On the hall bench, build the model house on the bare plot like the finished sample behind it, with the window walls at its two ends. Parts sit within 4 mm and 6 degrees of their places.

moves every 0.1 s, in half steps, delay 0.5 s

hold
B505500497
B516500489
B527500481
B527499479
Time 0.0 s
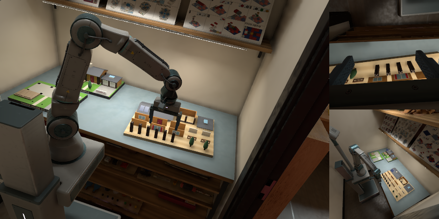C534 R522653450500600500403500524110e445555436

B516500487
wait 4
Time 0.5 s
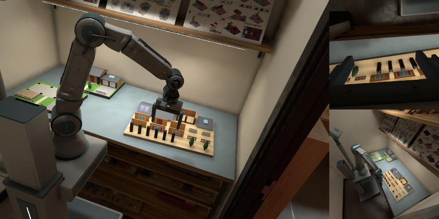C534 R526654454500600500404500529110e449555444

hold
hold
R492500509
R482504519500498500500
R462516536
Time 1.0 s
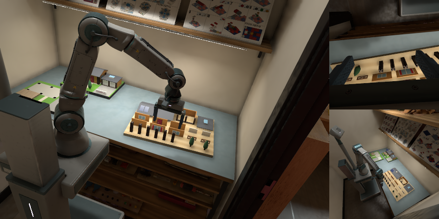C534 R526653454500600500404500529110e449555444

R446530551500496500500
R434540562500496500500
R431546567500496500500
R429550569501496502500
R429550569501496502460
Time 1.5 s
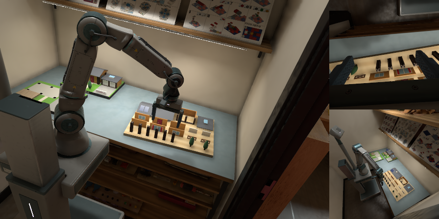C534 R522655458500600500404500528110e446555445

R429550566500496500460
R429550566500494500460
R434550565501494502463
R439550561
R447544550500498500500
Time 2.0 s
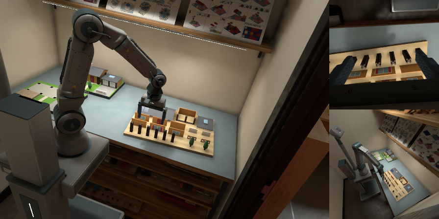C534 R504667476500600500403500525093e442554448

R457536540500498500500
R472528526
R485522514503498500500
R494514505
R498506501500500500500
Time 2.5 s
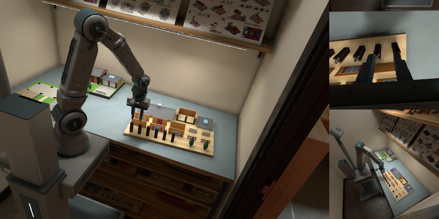C534 R487681492500600499402500521032e444556455

R500502500
hold
hold
R500500500
hold
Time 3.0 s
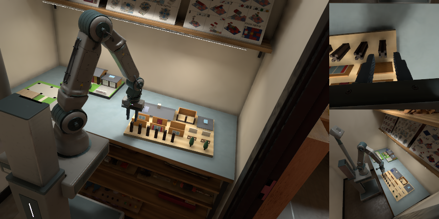C534 R483686496500600500402500520032e446557459

R500504500
R503514500
R503526500
R503540500
R502546499
R503542500
R500534500
